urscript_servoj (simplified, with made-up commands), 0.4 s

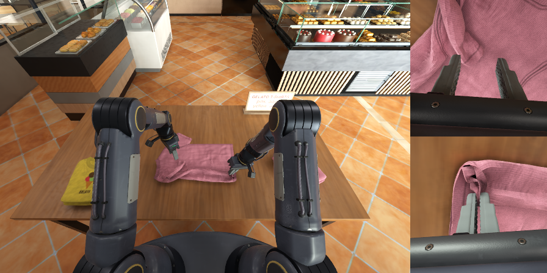R joints -11 58 -23 98 40 32 129, 478 -136 826, 0 34 -94, -24 91 33, 4. L joints -16 57 -24 80 7 53 124, 540 160 897, -10 -10 -99, 80 59 -14, 44. Torso joints 581. Base. Head 0 49. Camera 52 0 1592, 66 0 -75, 0 -100 0
right: servoj([-0.1960, 1.0148, -0.4074, 1.7157, 0.6910, 0.5531, 2.2544])
right: rq_move(246)
left: servoj([-0.2771, 0.9903, -0.4153, 1.3885, 0.1236, 0.9173, 2.1669])
left: rq_move(154)
set_torso([0.581])
set_base([0.000, 0.000, 0.0000])
set_head([0.0000, 0.8500])

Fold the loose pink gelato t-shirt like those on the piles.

right: servoj([-0.1967, 1.0150, -0.4082, 1.7155, 0.6913, 0.5533, 2.2563])
right: rq_move(249)
left: servoj([-0.3742, 1.0098, -0.4778, 1.4479, 0.1569, 0.8197, 2.3569])
left: rq_move(161)
set_base([0.000, 0.000, 0.0001])
set_head([0.0025, 0.8498])
